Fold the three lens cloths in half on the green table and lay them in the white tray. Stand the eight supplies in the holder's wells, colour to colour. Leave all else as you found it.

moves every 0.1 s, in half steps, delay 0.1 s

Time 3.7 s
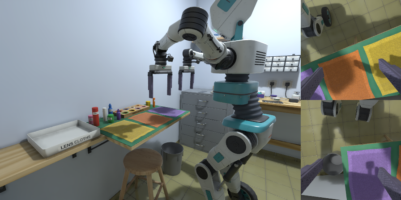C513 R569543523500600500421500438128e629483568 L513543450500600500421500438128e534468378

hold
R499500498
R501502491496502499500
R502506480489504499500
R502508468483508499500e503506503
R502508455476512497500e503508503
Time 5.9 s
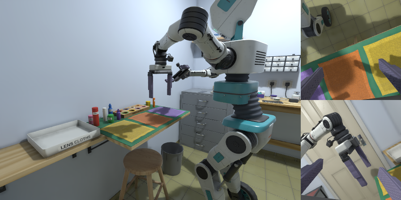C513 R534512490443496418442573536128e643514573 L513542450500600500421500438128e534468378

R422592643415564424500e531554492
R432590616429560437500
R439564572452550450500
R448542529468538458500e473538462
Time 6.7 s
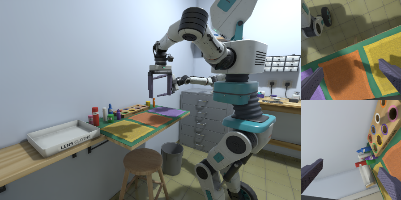C513 R508539521406523474531590468128e642532563 L513542450500600500421500438128e534468378

R517586501493504433500e451450499
R528580529501508430500e449422510
R544564545503512432500e453416511
R553542548505516436500e459418505
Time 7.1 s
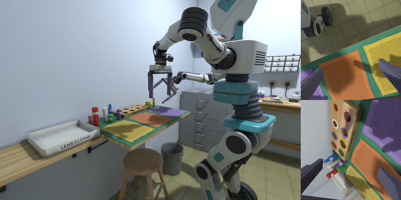C513 R512557520426563475567563461128e632523562 L513543450500600500421500438128e534468378

R560524548506518441500e464422499
R563506545506516448500e470424497
R562494541506516452500e472430492
R558484538506516458500e476436491
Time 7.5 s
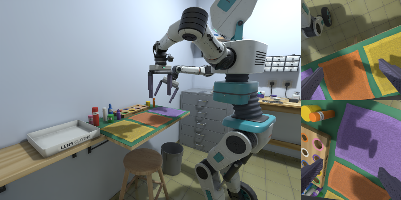C513 R524563530458589485583531453128e625506562 L513542450500600500421500438128e534468378

R554476531505516465500e482446491
R548472526505514469500e486454490
R542472520504512473500e486460488
R533474517504510480500e489468491
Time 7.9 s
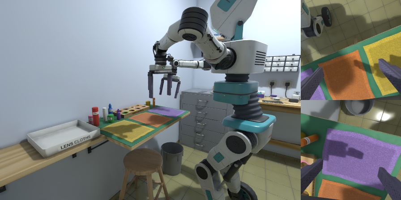C513 R536558538483598492582509444128e621494560 L513543450500600500421500438128e534468378

R525478513503508484500e493476492 Le501496502
R517486507501504489500e496480493
R509492503500502494500e499488496
Re499496498
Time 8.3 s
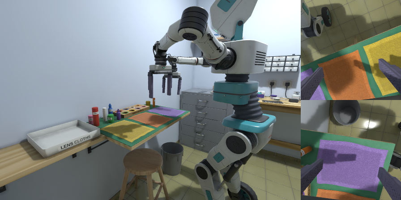C513 R542554540495600494579501439128e619488559 L513543451500600500421500438128e534468379

hold
hold
hold
R500500500500500500460 L502500514500504500460
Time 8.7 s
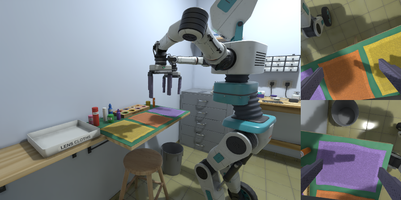C513 R543553541496600494579500439128e619488558 L513542451500600500421500438128e534468379

R500500500500500500460 L503500530500510500460
R500502500500500500460 L505502549502518499460
L507504561502522499460
R500504500500500500460 L509506568502524499460e428634569
